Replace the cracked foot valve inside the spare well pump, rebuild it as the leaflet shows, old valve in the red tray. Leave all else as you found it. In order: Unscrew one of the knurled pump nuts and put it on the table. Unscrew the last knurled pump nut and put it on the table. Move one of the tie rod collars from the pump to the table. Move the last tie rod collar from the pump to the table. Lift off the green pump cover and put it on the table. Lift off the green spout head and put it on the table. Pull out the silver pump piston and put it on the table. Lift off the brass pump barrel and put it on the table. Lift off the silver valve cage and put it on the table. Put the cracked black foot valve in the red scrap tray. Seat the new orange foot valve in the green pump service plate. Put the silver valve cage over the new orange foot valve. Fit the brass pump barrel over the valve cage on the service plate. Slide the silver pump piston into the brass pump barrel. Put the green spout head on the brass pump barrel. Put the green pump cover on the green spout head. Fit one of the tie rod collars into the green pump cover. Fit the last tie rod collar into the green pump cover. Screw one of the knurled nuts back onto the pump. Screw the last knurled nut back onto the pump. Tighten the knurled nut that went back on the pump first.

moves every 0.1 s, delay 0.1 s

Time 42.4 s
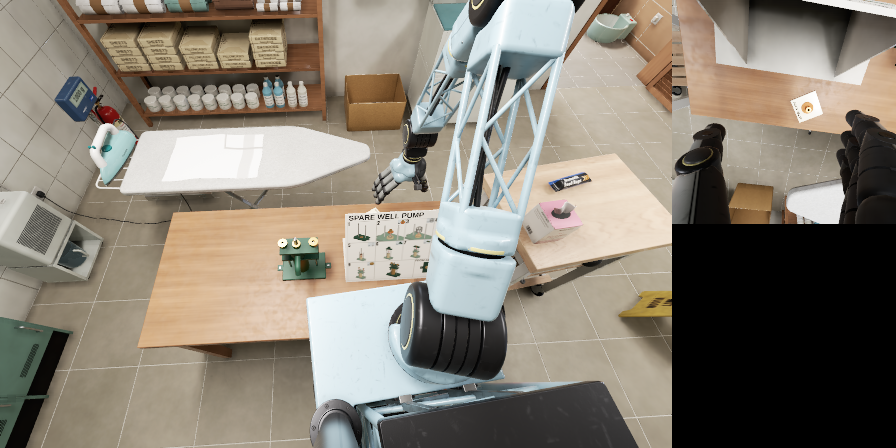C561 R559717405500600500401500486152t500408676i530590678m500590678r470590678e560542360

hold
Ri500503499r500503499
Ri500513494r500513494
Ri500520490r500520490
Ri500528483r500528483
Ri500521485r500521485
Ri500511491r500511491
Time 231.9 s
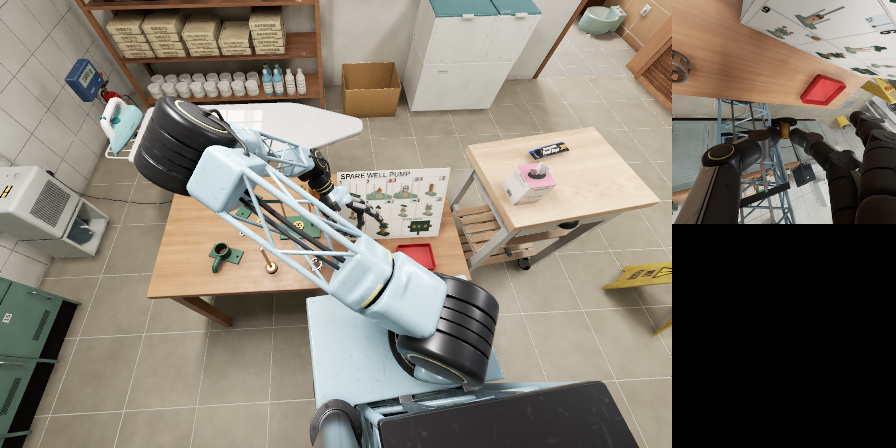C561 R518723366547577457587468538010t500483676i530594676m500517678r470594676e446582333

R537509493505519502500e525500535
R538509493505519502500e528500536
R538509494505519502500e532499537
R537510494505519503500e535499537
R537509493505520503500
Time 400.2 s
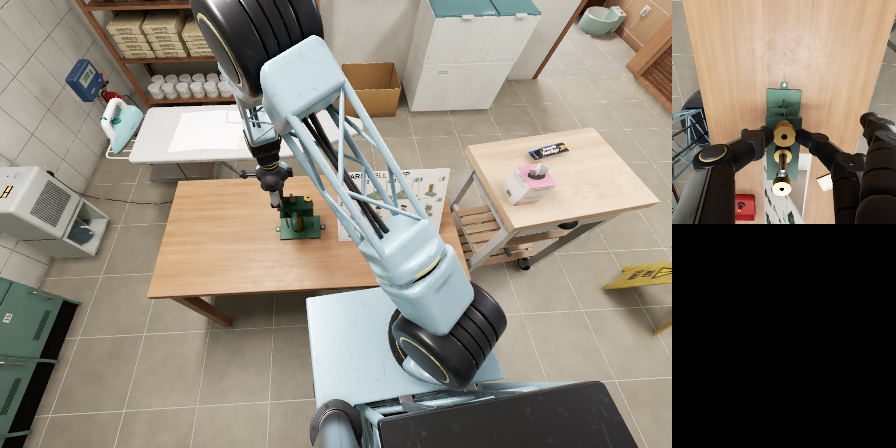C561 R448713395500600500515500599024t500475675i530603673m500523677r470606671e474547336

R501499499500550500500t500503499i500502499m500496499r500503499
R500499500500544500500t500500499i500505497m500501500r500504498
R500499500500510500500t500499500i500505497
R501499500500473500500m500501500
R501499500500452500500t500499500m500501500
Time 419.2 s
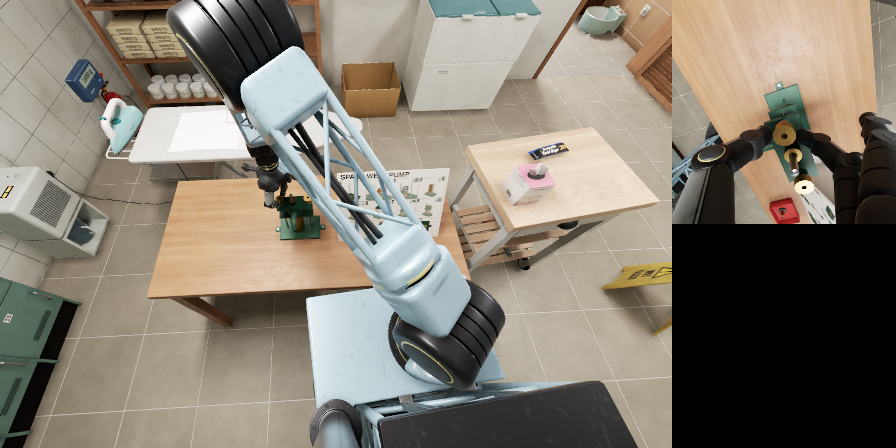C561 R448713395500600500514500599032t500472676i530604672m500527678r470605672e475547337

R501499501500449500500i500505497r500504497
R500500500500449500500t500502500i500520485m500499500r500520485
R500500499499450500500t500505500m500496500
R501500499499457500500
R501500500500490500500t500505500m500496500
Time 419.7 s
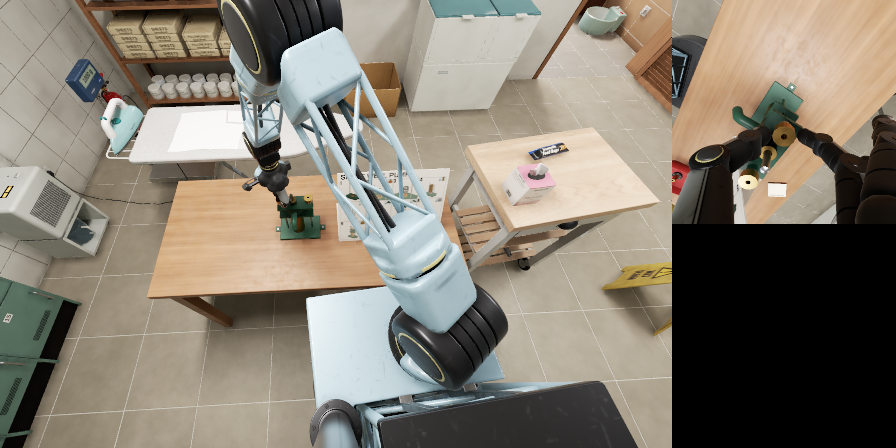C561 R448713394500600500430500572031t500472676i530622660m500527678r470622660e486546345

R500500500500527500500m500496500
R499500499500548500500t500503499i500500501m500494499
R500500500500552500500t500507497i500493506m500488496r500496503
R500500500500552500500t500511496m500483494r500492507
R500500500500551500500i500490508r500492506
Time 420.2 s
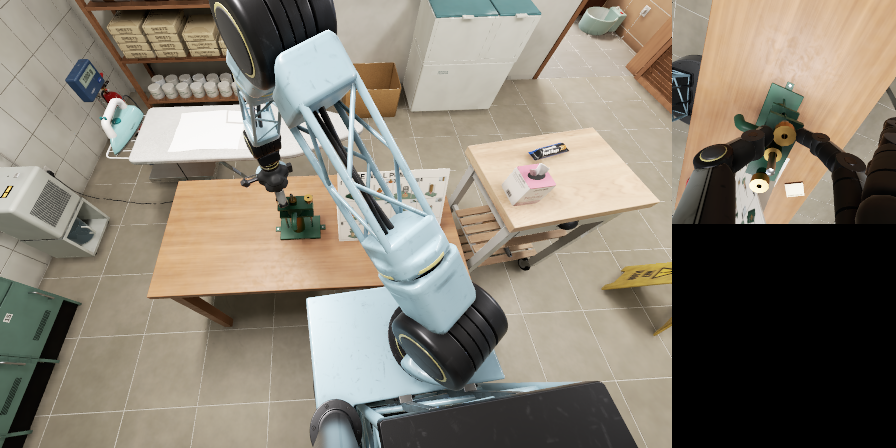C561 R448713395500600500478500597026t500475676i530620661m500524678r470622660e478547339

R500499500500551500500t500512496i500494505m500483494r500492506
R500499500501551500500t500509497m500487496r500496503
R500499500501551500500t500503499i500503498m500496499r500502499e476506479
R500499500500544500500t500499500i500504497m500501500r500505496
R500499500500510500500r500504497
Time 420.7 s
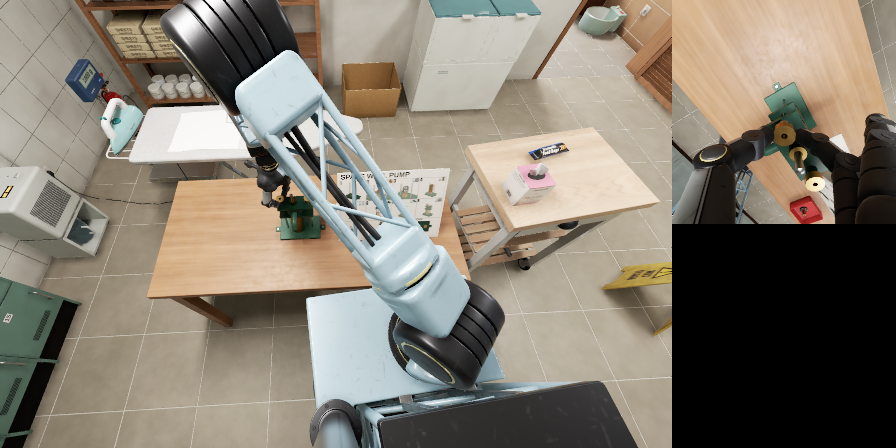C561 R448713395500600500564500577026t500475676i530612667m500524678r470616664e467549331

R501500500500472500500t500499500m500501500
R501500501500452500500t500499500i500501499
R501500500500448500500t500497500m500503500
R500500500500449500500t500497500m500502500
R501499500500449500500i500499501
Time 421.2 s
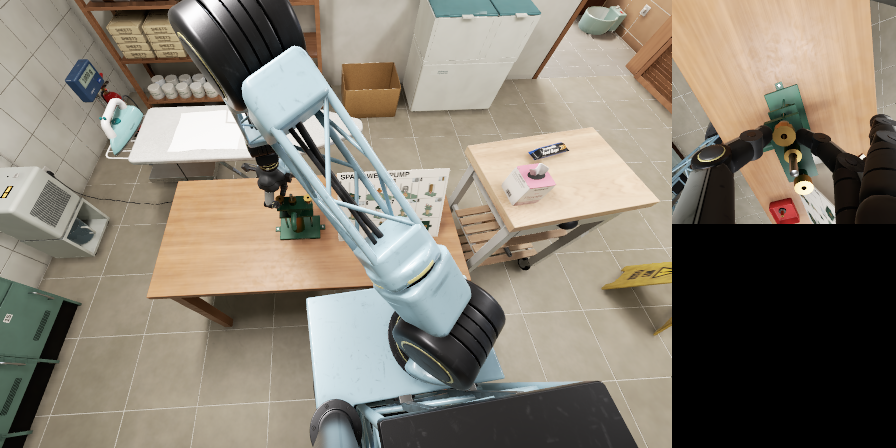C561 R448713394500600500514500599032t500472676i530614665m500527678r470619662e475547337

R501499500500449500500t500498500i500504497r500502498
R500500500500449500500t500502500i500510492m500498500r500506494
R500501500500449500500t500505500m500495500
R500500500499453500500
R501500500499470500500t500501500m500499500r500506495
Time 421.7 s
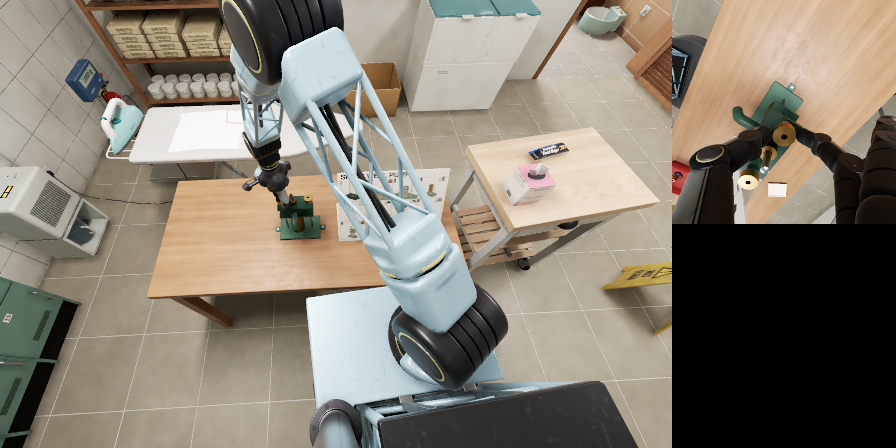C561 R448713395500600500430499571029t500473676i530622660m500525678r470619662e486546346

R501500500500489500500t500504499i500501499m500493498r500504496
Rt500508497i500496503m500486495r500499500
Rt500511496i500492506m500483494r500493506
R501499499500504500500i500492507r500492506
R500499499500520500500t500511496i500495504m500483494r500492506
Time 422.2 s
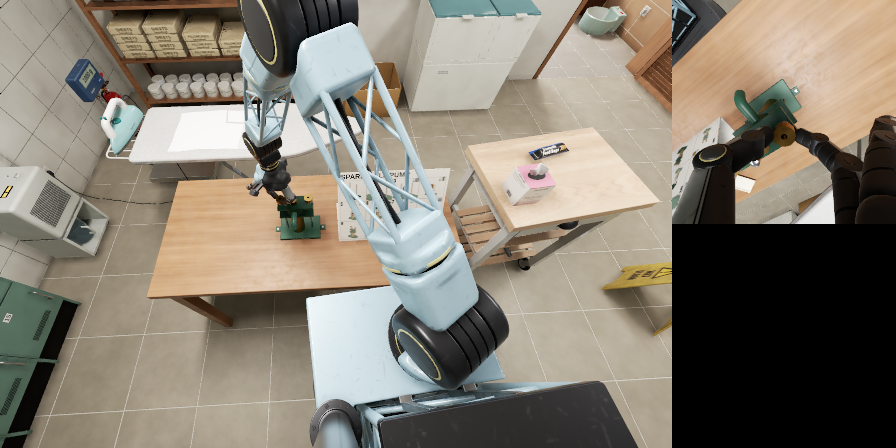C561 R448714395500600500418500558024t500475675i530613666m500523678r470619662e487546346

R500499499500539500500t500510497i500497502r500492506
R500499499500550500500i500497502r500497502e477501482
R500499500500552500500
R500499500500551500500i500497502
R500499500500551500500
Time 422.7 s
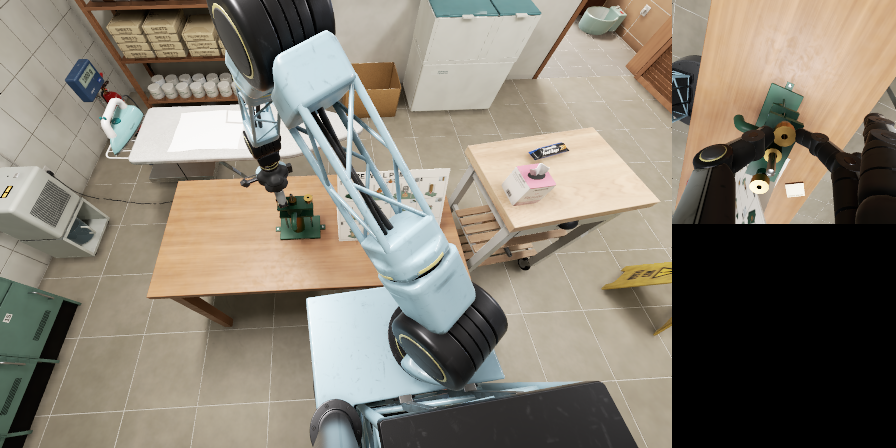C561 R448714395500600500478500598024t500476675i530609670m500523678r470606672e477547339

R500499500500551500500
R500499500500551500500t500508498m500487496r500502499
R500499500501550500500t500503499i500501500m500496499r500501499
R500499500501544500500t500500499m500501500r500501500
R500499500500510500500t500499500
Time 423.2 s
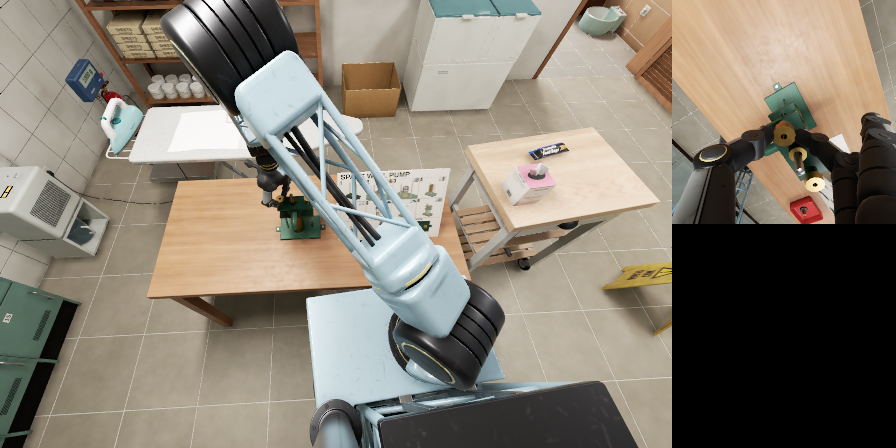C561 R448714395500600500563500577026t500475676i530608670m500524678r470605672e467549330

R501499500500473500500m500501500
R502499501500452500500t500499500
R501500500500448500500t500497500i500502498m500502500r500501499
R500500500500448500500t500497500e518496515
R500500500500449500500t500497499m500502499
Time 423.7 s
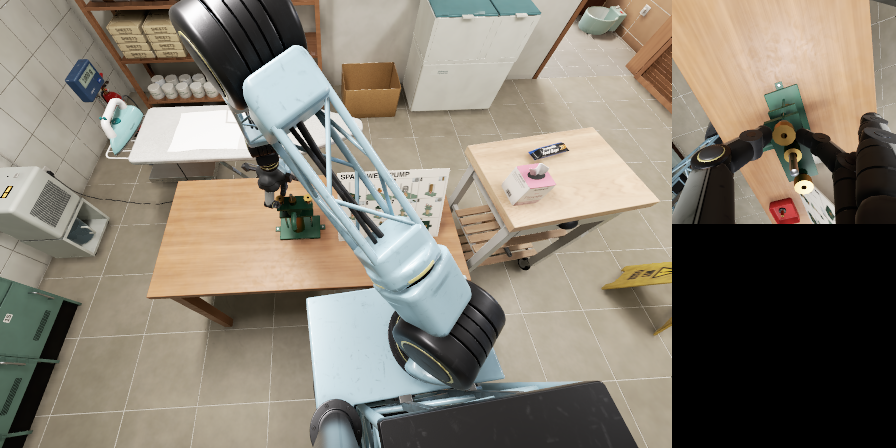C561 R448713395500600500514500599031t500472676i530605672m500526678r470604673e475547337

R500500500500449500500t500498500i500510493m500501500r500508495
R501500500500449500500t500502500i500522484m500498500r500523483
R501500500500449500500t500504500m500496500
R500500499499456499500
R500500499499490500500t500504500m500496500
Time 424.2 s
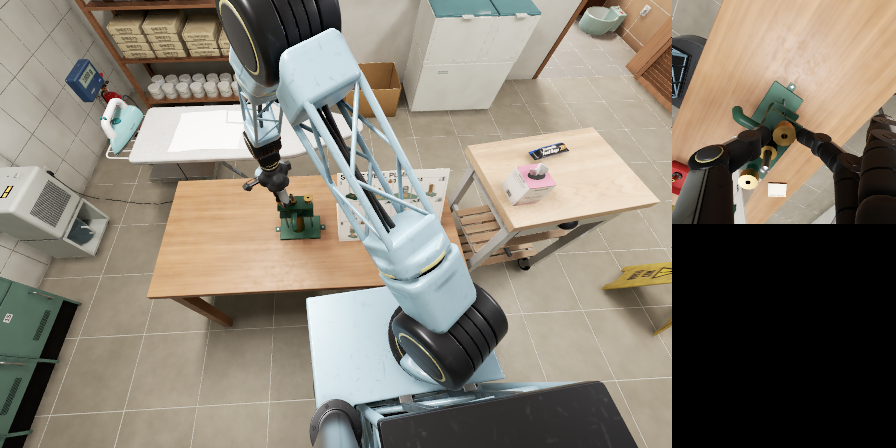C561 R448713395500600500430499571030t500472675i530621661m500526678r470621660e485546345

R500500500500528500500t500501500m500498499r500502498
R501500500500548500500t500503499i500499500m500493498r500499500
R500499499500552500500t500507497i500495504m500486495r500495504
R500500500500552500500t500510497i500492507m500482494r500493506
R500499500500551500500t500509497i500493505m500483494r500493505
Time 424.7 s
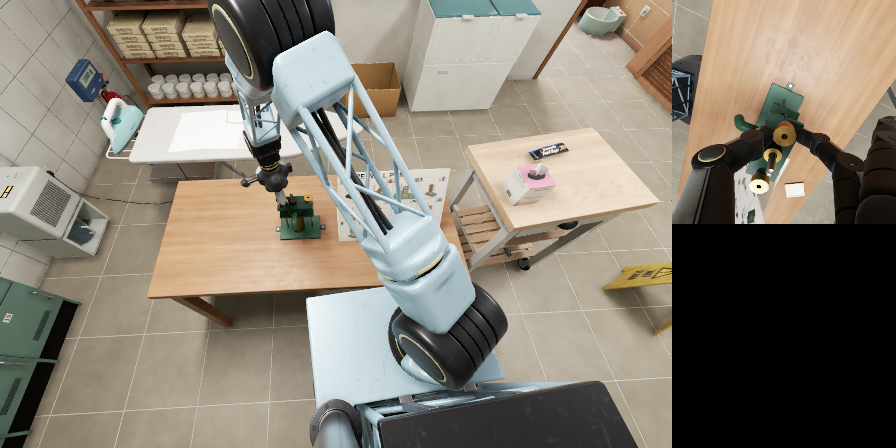C561 R448714394500600500478500598026t500475675i530617664m500524678r470617664e477547339

R500499499501551500500t500510497i500494504m500483494r500495504
R500499499501551500500t500508498i500497502m500487496r500497502
R500499499500551500500t500503499i500502499m500496499r500502499
R500499500500544500500t500499500m500501500r500503498
R501499500500510500500i500503498
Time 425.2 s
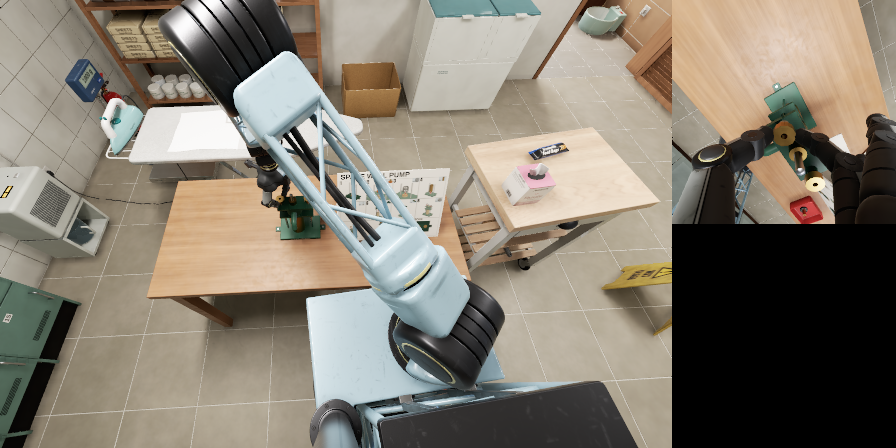C561 R448714395500600500564500577026t500474675i530613667m500524678r470612667e467549331

R501499500500472500500t500499500
R501500501500452500500t500499500m500500499
R501500500500448500500t500497500m500501500
R500500500500448500500m500502500
R500499500500449500500
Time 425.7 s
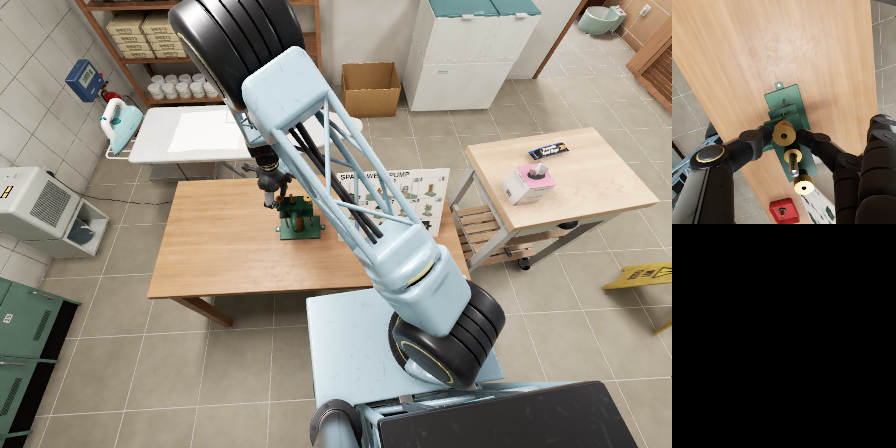C561 R448714394500600500514500599031t500472675i530615666m500526678r470614666e475547337

R500500500500450500500e518497514
R500500500500450500500t500501500i500510491m500499500r500510491
R500500500500449500500t500504500m500496500
R501500500499452500500r500509492
R501500500499470500500m500496500
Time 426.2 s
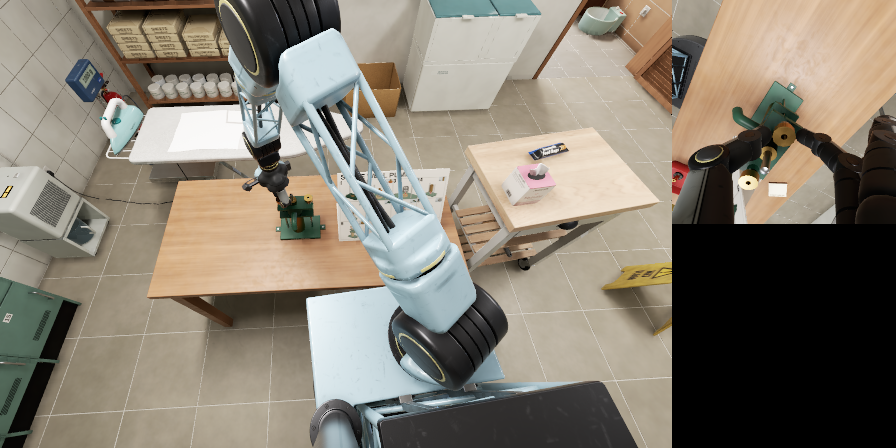C561 R448714395500600501430500571029t500472675i530619662m500525678r470618662e485546345

R500500500500489500500t500501500
Rt500504499i500503497m500491497r500502498
Rt500508497i500499501m500485494r500497502
R501500499500504500500t500512496i500496504m500480493r500494505
R501500499500520500500t500516494i500494504m500475490r500494504
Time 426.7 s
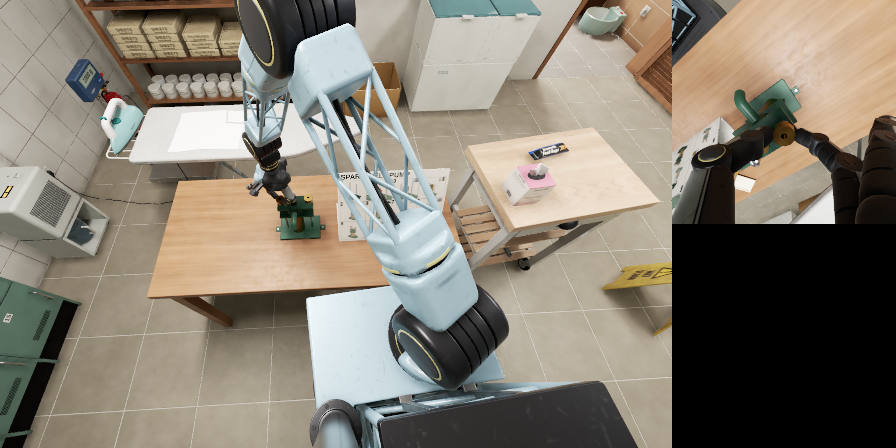C561 R448714395500600500418500558025t500475675i530617664m500523677r470616664e486546346

R500499499500539500500i500494505m500474489r500496503
R500499499500550500500t500517494i500492505m500472489r500496503
R500499499500552500500i500492505r500494504
R500499499500552500500i500493504r500497502
R500499500500552500500i500493504
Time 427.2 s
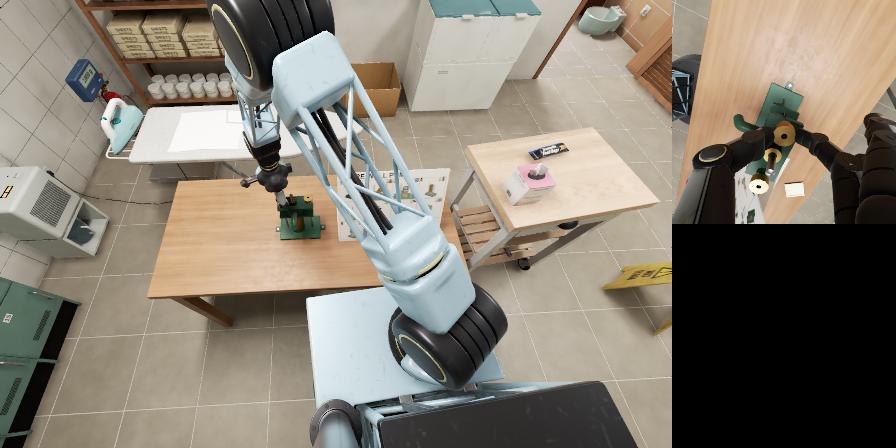C561 R448714394500600500477500597023t500476675i530606671m500523677r470608670e477547339

R500499500500551500500i500494503m500472488r500499501
R500499500501551500500t500512496i500496502m500479492
R500499500501551500500t500504499i500501499m500493498r500499500e477506480
R500499500500544500500t500500499i500504498m500501500
R500500500500510500500t500500499r500501499
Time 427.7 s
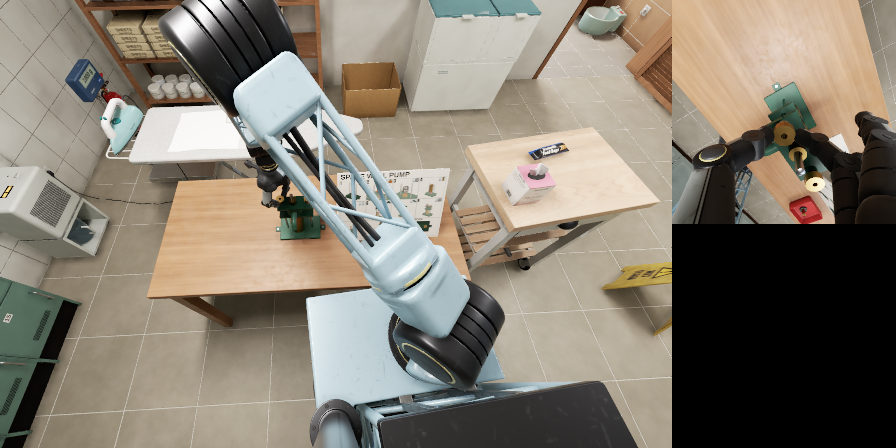C561 R448714395500600500564500577025t500475675i530601673m500523678r470606671e467550330

R501500500500473500500t500499500
R502499501500452500500t500499500m500500499
R501499500500448500500t500497500m500502500
R500500500500448500500
R500500500500449500500t500498500m500502500
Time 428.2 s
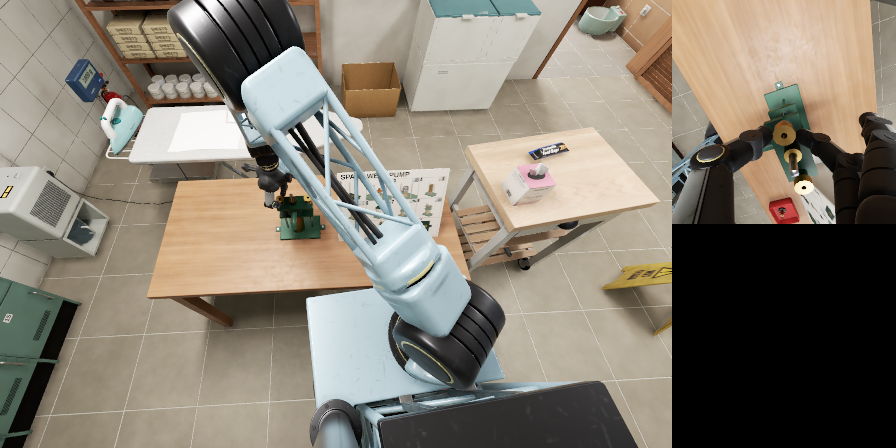C561 R448714394500600500514500599031t500472675i530604672m500527678r470607670e475547337

R500500500500449500500t500499500
R500500500499449500500t500500501i500520485m500499500r500517487e519498515
R501500500499450500500t500503501m500496500
R501500500500456500500r500514489
R501500500500490500500t500504500m500496500
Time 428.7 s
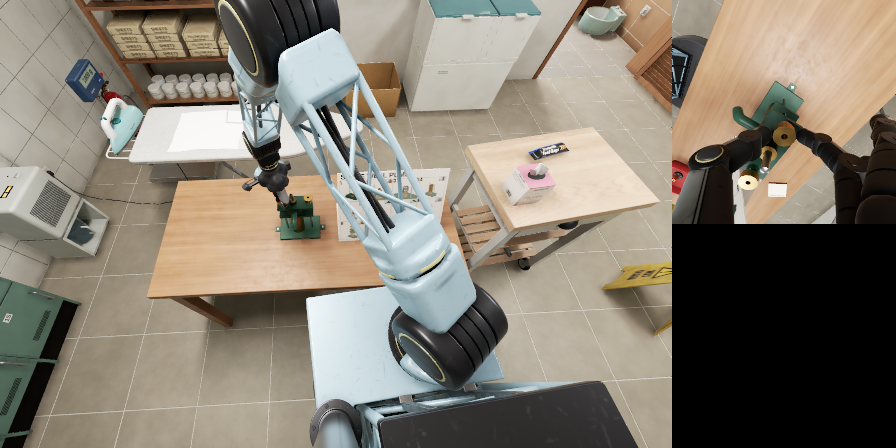C561 R448714395500600500430500572030t500472676i530621660m500526678r470622660e485546345

R500500499500527500500t500503499i500502499m500495499r500501499
R499500499500548500500t500509497i500496504m500484495r500497503
R500500499500552500500t500516494i500493506m500474489r500493506
R500500500500552501500t500517493i500493506m500472488r500493506
R500499500500552500500t500518493i500492506m500471488r500492506
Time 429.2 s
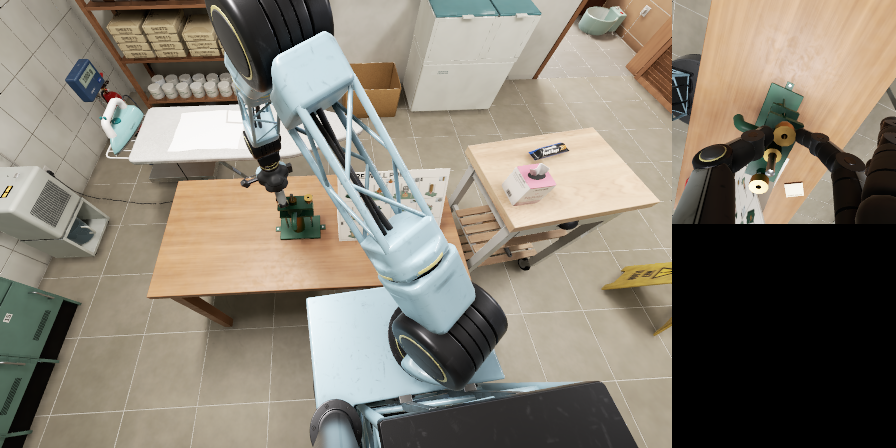C561 R448714394500600500477500597024t500476675i530619662m500523677r470620661e477547339

R500499500500552500500i500492506r500492506
R500499500500551500500t500514495i500495503m500478492r500495503
R500499500500550500500t500505499i500502499m500493498r500502499
R500499500501544500500t500499500i500506496m500501500r500506496
R500499500501511500500
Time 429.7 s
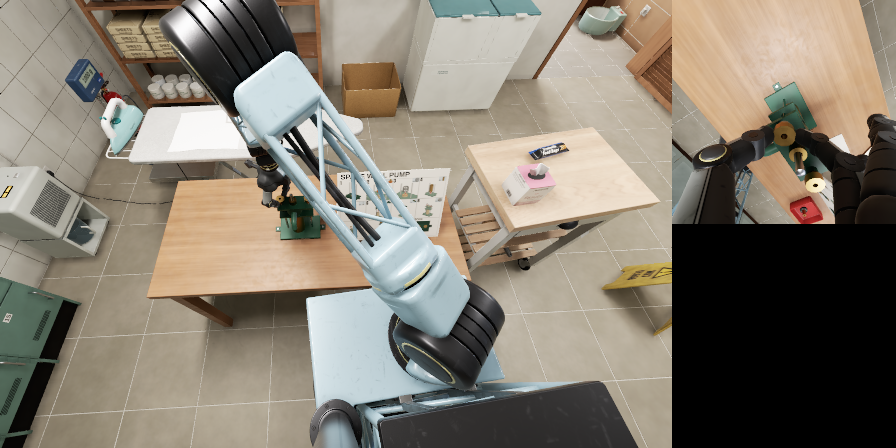C561 R448714395500600500563500577026t500475676i530615665m500524678r470615665e467550330

R501500500500474500500t500499500
R502500501500453500500t500499500m500500499
R501500501500449500500t500497500m500502500
R500500499500449500500m500502500
R500499500500449500500t500498499e518497514
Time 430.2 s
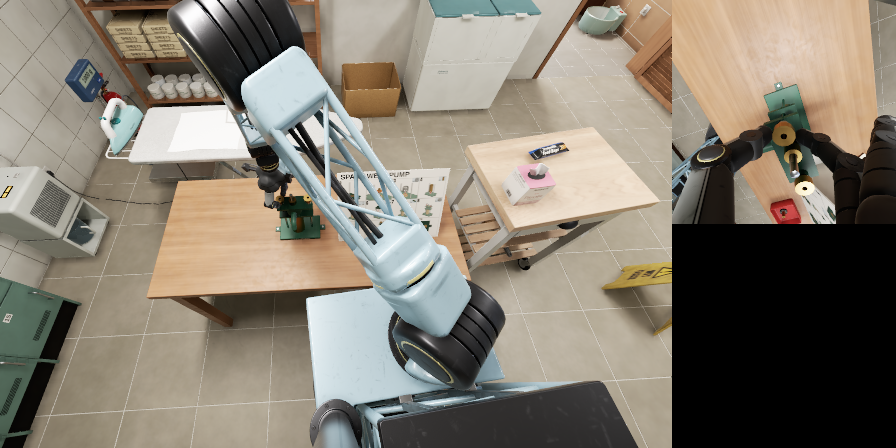C561 R448714395500600500516500599031t500472676i530618663m500527678r470618663e475547337

R501499500500450500500t500499500
R500500500500450499500t500501500i500507494m500499500r500507494
R500500500500450499500t500503501m500496501
R500500500499454500500t500504501
R501500500499471500500t500504500m500495500
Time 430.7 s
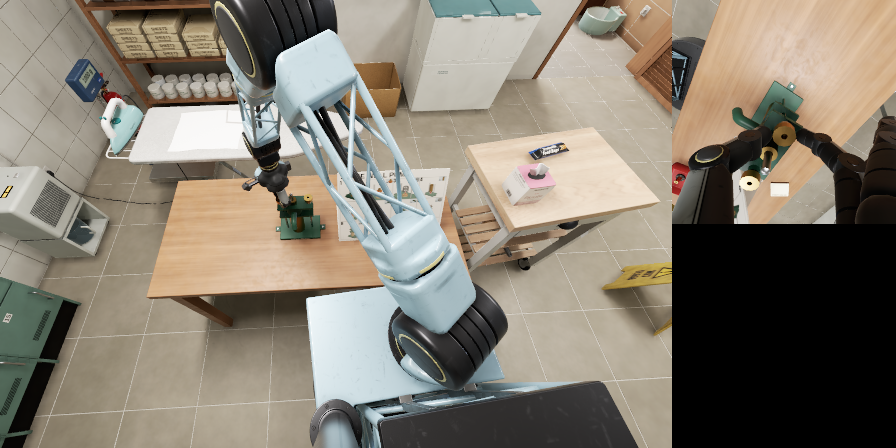C561 R448713395500600501432500573030t500472676i530623658m500526678r470624658e484546344

R501500500500489500500t500503499m500494498
Rt500509496i500497503m500484493r500496503
Rt500515494i500492506m500474489r500492506
R501500500499504500500t500516494i500491508m500473489r500492506
R501499499500520500500t500516494i500492506m500474489r500492506
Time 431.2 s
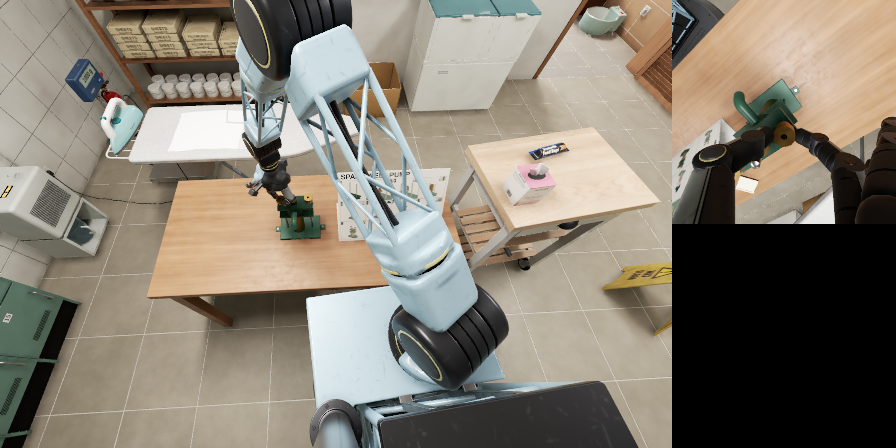C561 R448714395500600500420500560024t500475675i530619662m500523677r470619662e485546345

R501499499500539500500t500517494i500492506m500472489r500492506
R500499499500549500500i500492505r500492505
R500499500500551500500i500492505r500492505
R501499500500550500500i500492505m500472488r500492505
R501499500500550500500i500492505r500492505
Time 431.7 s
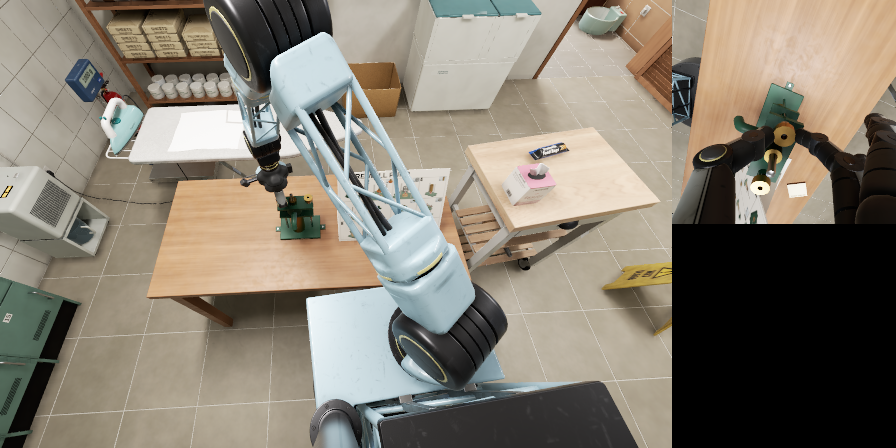C561 R448714395500600500480500598023t500476675i530607670m500522678r470607670e476547338

R500499500500550500500i500493504r500492505
R500499499501550500500t500513495i500497502m500479492r500495503
R500499499501550500500t500504499i500502499m500493498r500501499
R500499500500543500500t500499500i500504498m500500501r500505497
R501499500500509500500m500501500
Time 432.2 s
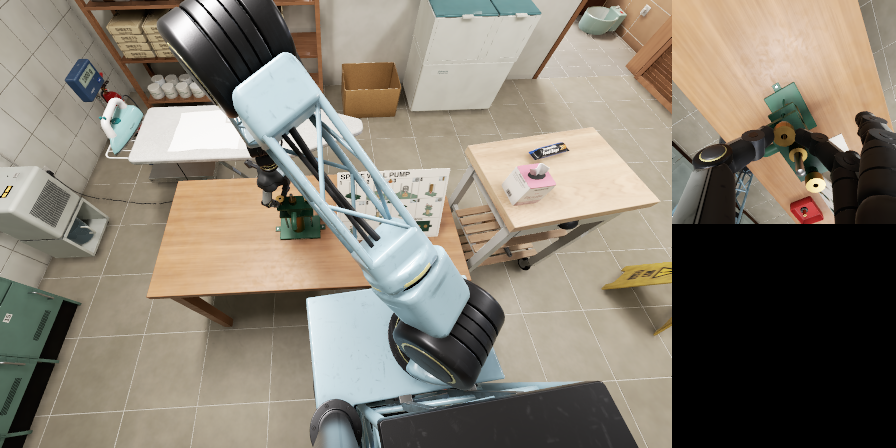C561 R448714395500600500564500577025t500475675i530602674m500523678r470600674e467550330

R501499500500473500500t500499500
R501499500500453500500i500501499m500500499
R501500500500448500500t500497499m500502499
R500500500500448500500t500497499m500503499
R500500500500449500500
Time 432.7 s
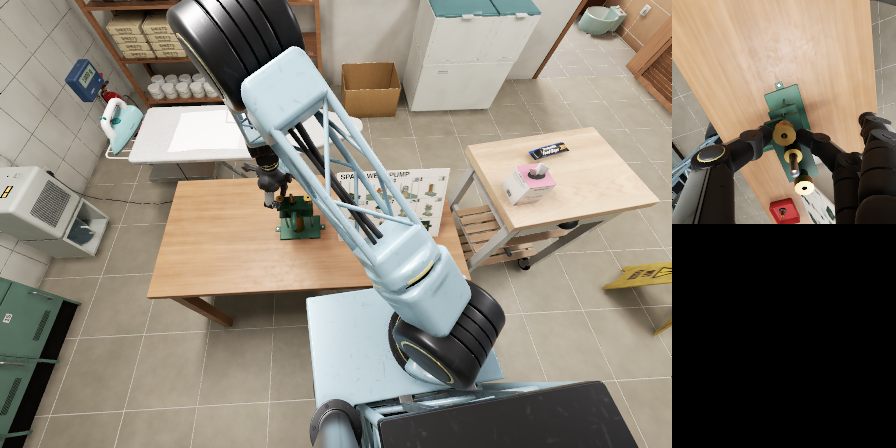C561 R448714394500600500514500599031t500472675i530604672m500526678r470604672e475547337

R500499500500449500500t500499500i500503498r500503498e518497515
R500500500500449500500t500500501i500520485m500500501r500521485
R500500500499449500500t500503501m500497501
R501500500499456500500
R501500500500490500500t500504500m500495500
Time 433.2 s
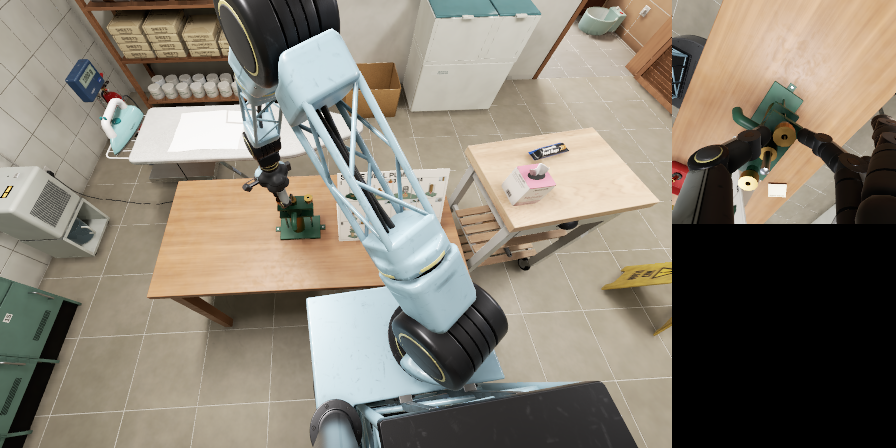C561 R448714395500600500430500571032t500472676i530621660m500527678r470622659e485546345

R500500499500528500500t500501500m500497499r500501499
R499500499500548500500t500507498i500497503m500488496r500498502
R500500500500552500500t500513496i500494505m500478492r500494505
R501499500500552500500t500518493i500492506m500471488r500492506
R501499500500551500500i500492506r500492506
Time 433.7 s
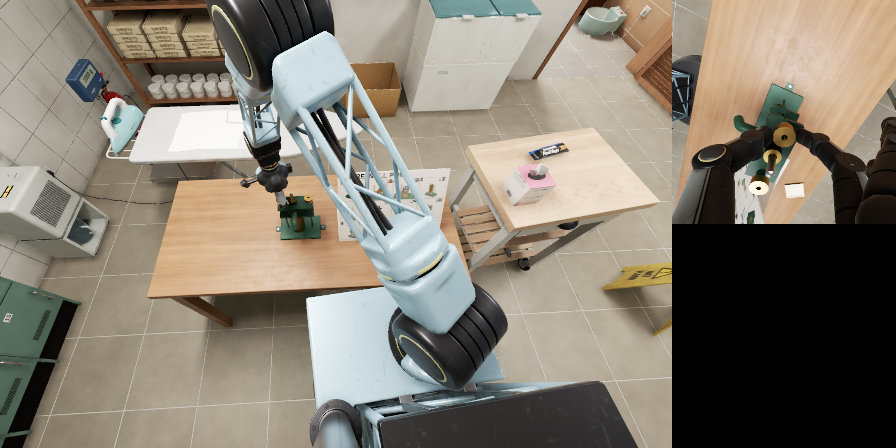C561 R448714394500600500478500597026t500475675i530620661m500524678r470621661e477547339

R501499500500551500500t500518493i500492506m500471488r500492506
R502499500501551500500t500514495i500495504m500478492r500495504
R501499500501551500500t500505499i500501499m500492498r500501500
R501499500500544500500t500499500i500505496m500501500r500504496
R502499500500511500500
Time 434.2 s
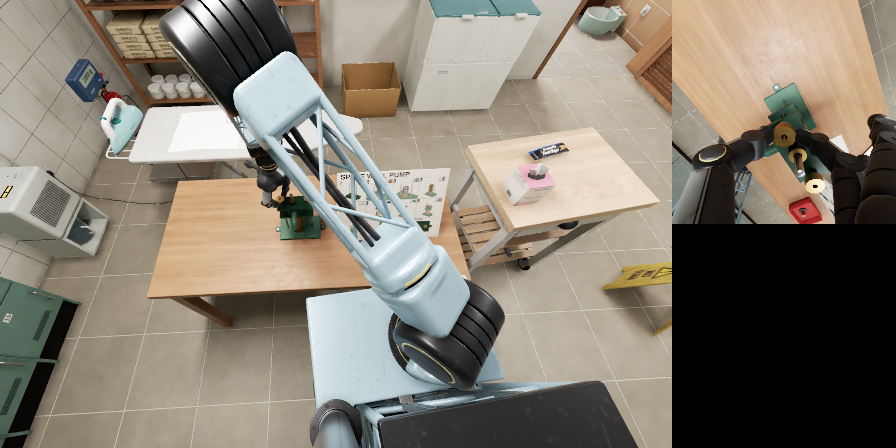C561 R448714395500600500563500577026t500475676i530613666m500524678r470615666e467550331

R502499499500475500500m500500499r500504496e507497505
R501499500500455500500t500500499m500500499r500505496
R500500500500450500500t500498500m500502500
R500500501500450499500t500497500
R501500500500451499500t500498500
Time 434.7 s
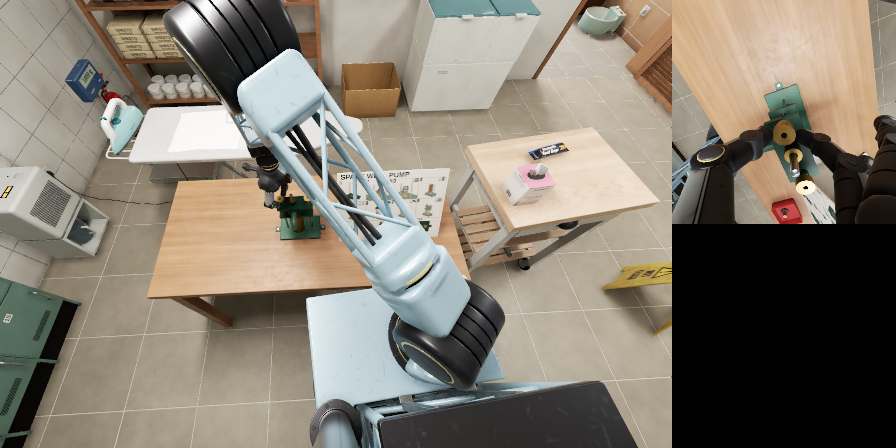C561 R448714395500600500516500599031t500472675i530617663m500526678r470615665e474548336

R500500500500451500500
R500500500499451500500t500501500i500508494m500499500r500509492
R501500500499452500500t500504500m500496500
R501500500500455500500
R500500500500471500500t500504500m500499500
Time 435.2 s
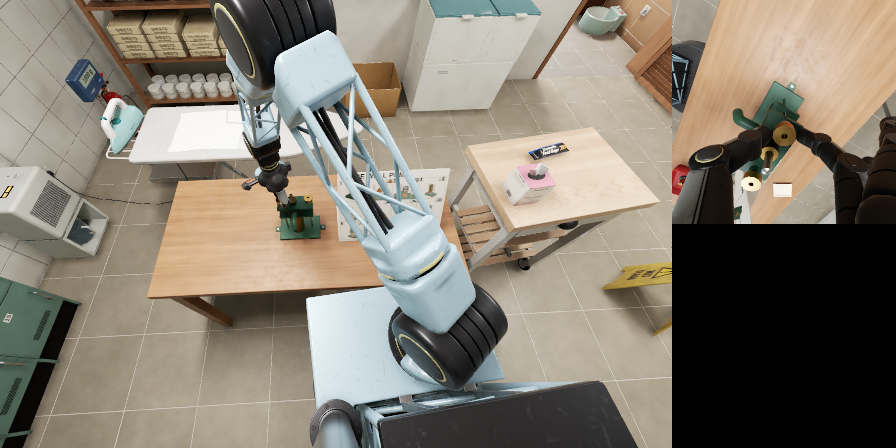C561 R448714395500600500435500576030t500473675i530624657m500526678r470619662e484546344

Rt500502499i500499501m500494498
Rt500509497i500496504m500483494r500501499
Rt500515494i500493506m500473489r500497502
R501499499500503500500t500517494i500491507m500472489r500494505
R501499499500520500500t500518494i500490507m500472489r500494505
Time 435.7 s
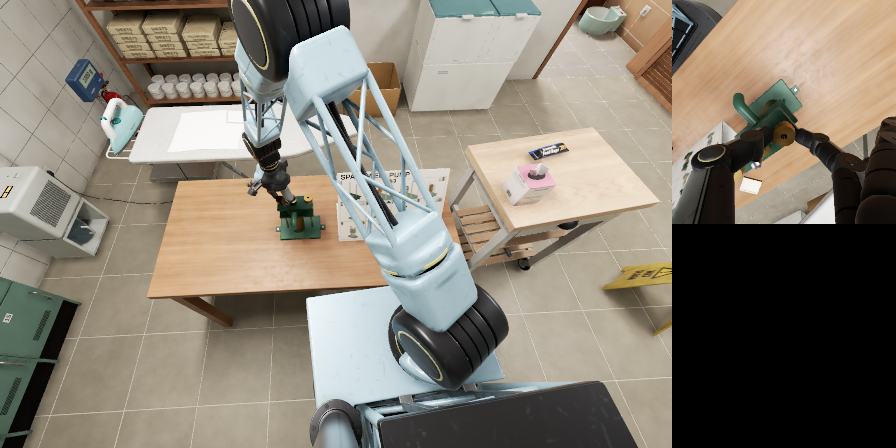C561 R448714395500600500423500563026t500475675i530619662m500523677r470616665e485546345

R501499499500538501500i500494505r500496503
R500499499500548501500i500498502r500496503
R500499500500550500500
R500499500500550500500
R500499500500549500500
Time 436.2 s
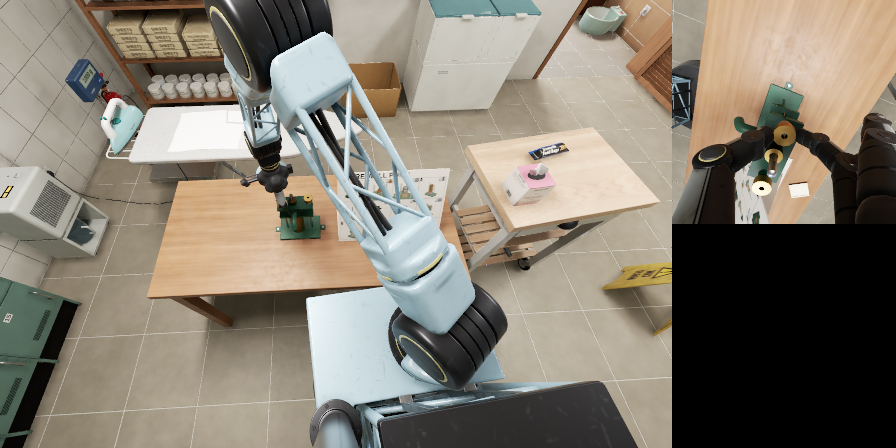C561 R448714395500600500482500598025t500475675i530608670m500524678r470609669e476547338

R498498500500549500500
R498499500500550500500t500513495i500501500m500480492
R499499500501550500500t500504499m500493498
R500499500501543500500t500499500m500500501
R501499500500510500500t500499500i500501500m500501500
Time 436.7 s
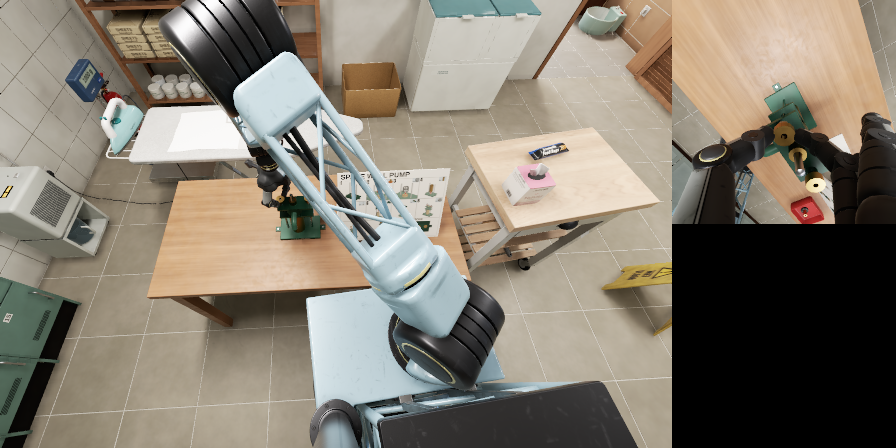C561 R448714395500600500564500577026t500474675i530607671m500524678r470609670e466550330

R501500500500475500500i500498501
R501500500500466500500t500499500i500499501m500499499e512496509
R501500500500474500500t500497499m500501499
R500500499500481499500
R500500500500483500500t500498500i500503498
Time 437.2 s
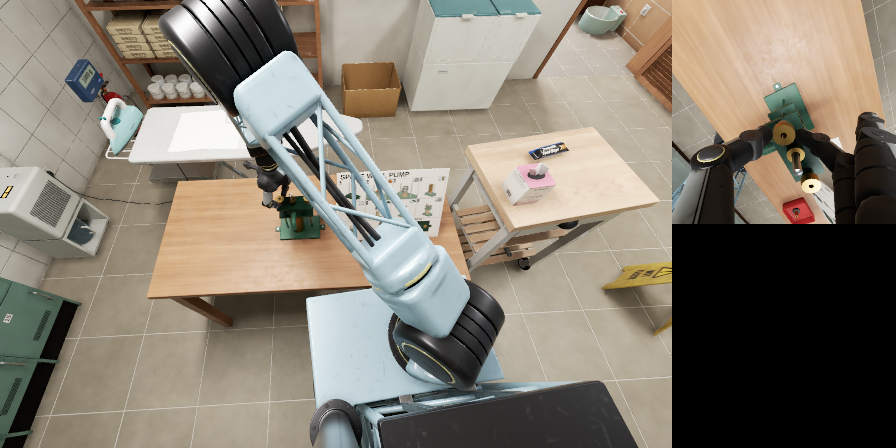C561 R448714395500600500537500593031t500472675i530605672m500526678r470609670e471548334

R501499501500484500500m500501500
R501499500500481500500i500504498m500501500r500502499
R499500499500470500500i500511492m500502500r500508494
R500500500499457500500i500509494r500507495
R501500501499451500500t500499500i500511492
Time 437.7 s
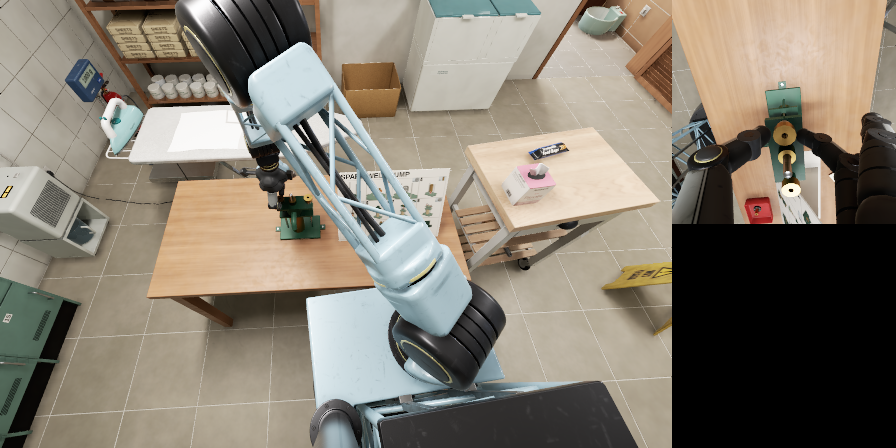C561 R448714395500600500495500600034t500470675i530612668m500528678r470611668e477547338

R501500501500449500500t500501501i500511491m500499501r500512490
R500500499500449500500t500504501m500496501
R500499499500456500500
R501500500500490500500t500505500m500495500
R501500500500528500500t500504498m500492497r500501499
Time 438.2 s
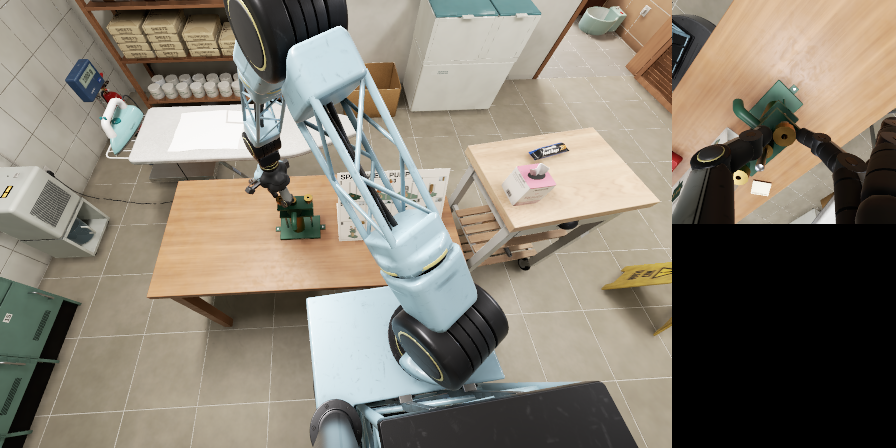C561 R448713394500600500425500567029t500473676i530624658m500526679r470623658e485546344

R500500499500548500500t500511496i500496503m500481493r500497502
R499500499500552500500t500517493i500492506m500472488r500493506
R500499500500552500500i500492506m500473488r500491507
R501499500500551500500t500517494i500492506m500472489r500493505e477504482
R500499500500551500500i500492506r500494504
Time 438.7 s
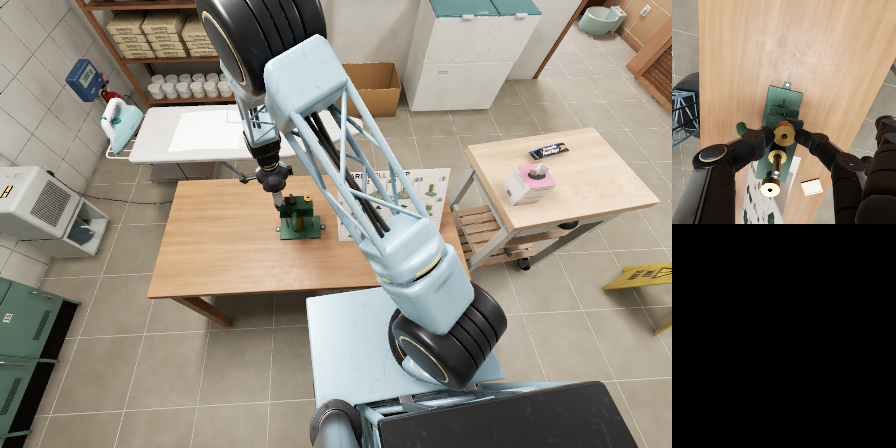C561 R448714394500600500496500600024t500476675i530617663m500523677r470614666e474547337

R500500500500498500500t500513495i500495503m500478492
Rt500505499i500502499m500492498r500501499
Rt500499500i500506496m500499500r500503498
Rt500499500m500501500
Ri500502498m500501500
